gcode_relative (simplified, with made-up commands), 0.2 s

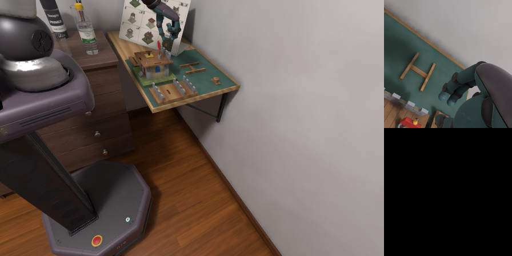R 520 91 987, 1 0 -100, 98 -21 1, 19, tips 15 30 124, 24 64 126, 6 64 125, -10 40 65, -22 39 59. Base. Camera 68 -573 1293, 48 49 -73, 77 -63 9

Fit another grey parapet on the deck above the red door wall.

G91 G1 X-6.9 Y-36.0 Z-25.8 A1.7 B-0.1 C0.7 S18.6
M100 (ring) 0.0 0.0 1.0
